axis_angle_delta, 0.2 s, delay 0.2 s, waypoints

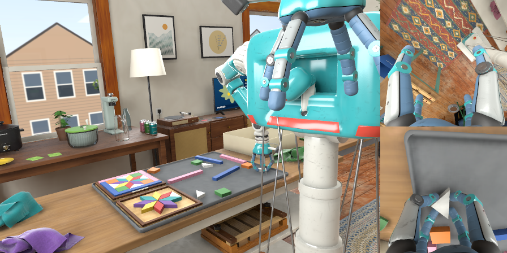R -212 -381 21, 1 -1 -100, 70 -71 1, 29, tips 0 -21 124, 22 0 124, 0 21 124, -22 0 123. L 497 292 448, 0 1 -100, -1 -100 -1, 126, tips 0 73 123, 73 0 123, 0 -73 123, -73 0 123. Base. Camera 804 466 479, -58 -79 -18, -80 60 -7

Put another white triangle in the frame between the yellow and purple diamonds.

right position: 0.0 0.0 0.0; rotation: 0.70 0.42 -0.58 0.3; gripper: 1.4; thumb: 0.0 0.6 -0.3; index: -0.7 0.0 -0.3; middle: 0.0 -0.6 -0.3; ring: 0.5 0.0 -0.3
left position: 0.0 0.0 0.0; rotation: 0.20 0.30 -0.93 0.3
base: 0.0 0.0 0.0
